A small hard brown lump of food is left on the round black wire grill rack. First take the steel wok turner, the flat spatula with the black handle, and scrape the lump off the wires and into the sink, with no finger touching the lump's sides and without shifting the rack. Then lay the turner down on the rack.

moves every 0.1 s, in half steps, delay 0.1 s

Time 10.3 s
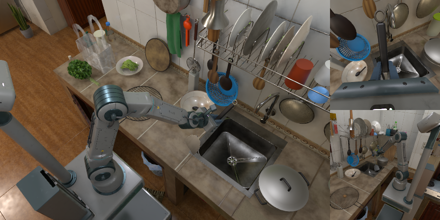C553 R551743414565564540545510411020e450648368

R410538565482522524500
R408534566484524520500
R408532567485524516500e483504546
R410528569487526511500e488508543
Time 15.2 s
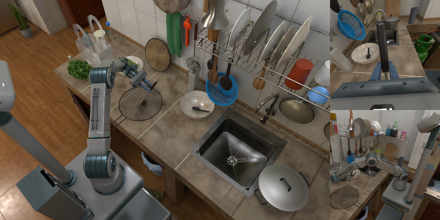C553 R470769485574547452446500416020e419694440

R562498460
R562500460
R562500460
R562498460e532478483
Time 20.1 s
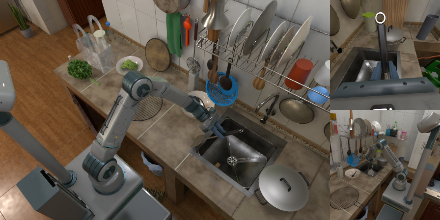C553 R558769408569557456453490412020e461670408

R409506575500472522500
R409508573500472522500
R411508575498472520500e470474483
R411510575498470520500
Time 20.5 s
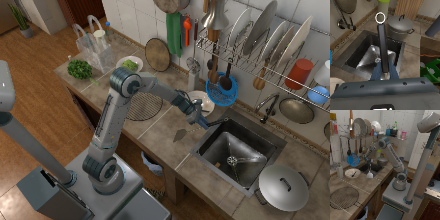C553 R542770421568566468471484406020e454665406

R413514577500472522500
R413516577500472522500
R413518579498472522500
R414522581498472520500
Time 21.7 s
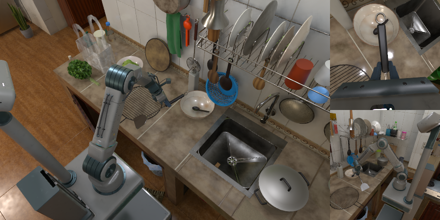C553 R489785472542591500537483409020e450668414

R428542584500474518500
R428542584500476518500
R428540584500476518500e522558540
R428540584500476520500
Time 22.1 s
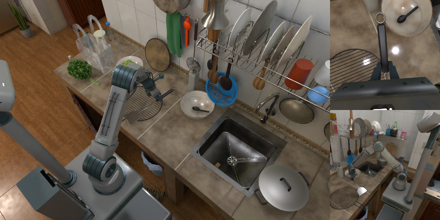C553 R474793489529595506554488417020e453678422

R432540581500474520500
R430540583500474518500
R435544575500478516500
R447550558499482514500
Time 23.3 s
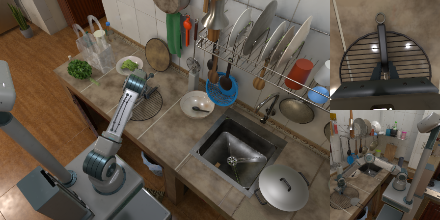C553 R453819514509599510575500434020e455707438

hold
hold
R500502500
R500506500
R500510500
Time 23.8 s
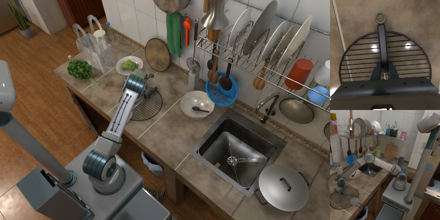C553 R453820514509599510575500434020e455707439

R500508500
R500508500
R502510500e506510501
R500498500e500498500
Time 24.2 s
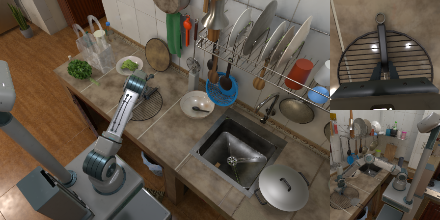C553 R453821514508599510575500434020e455708439

Re496496500
hold
R500500498
hold
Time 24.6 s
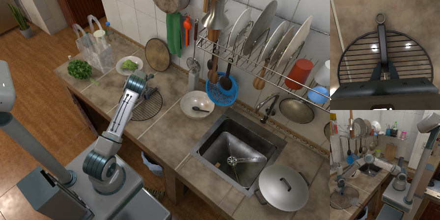C553 R453821514508599510575500434020e455708439

hold
R502498500500500500540
R502498500500500500540
R500496500500500500540
R500492500500500500525
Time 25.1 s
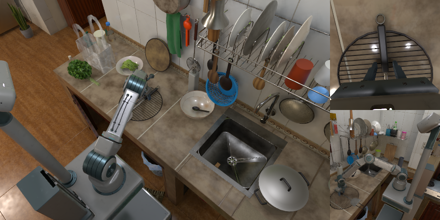C553 R453821514508599510575500434059e455708439

R500476500
R500454500
R500424500
R500402498
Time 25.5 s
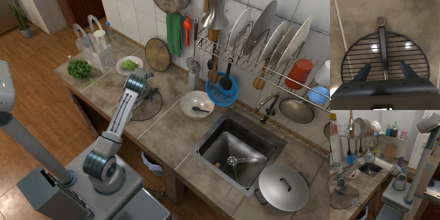C553 R453814514508599510575500434084e455702437

R500394500
R500402498
R500426500
R500450500
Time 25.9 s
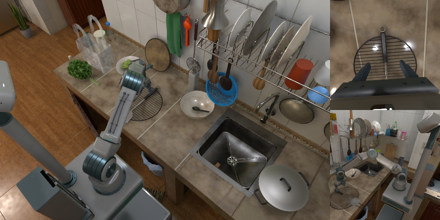C553 R453794514508599510575500434084e454691431

R500476500
hold
hold
hold
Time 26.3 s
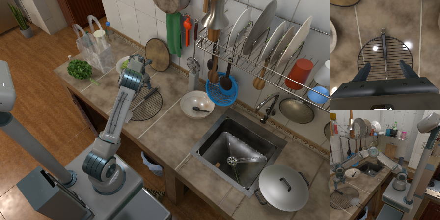C553 R453789514508599510575500434084e454690430

hold
hold
hold
hold
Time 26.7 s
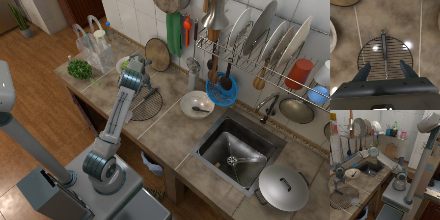C553 R453789514508599510575500434084e454690430

hold
hold
hold
hold
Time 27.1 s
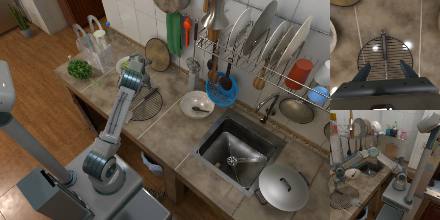C553 R453789514508599510575500434084e454690430

done
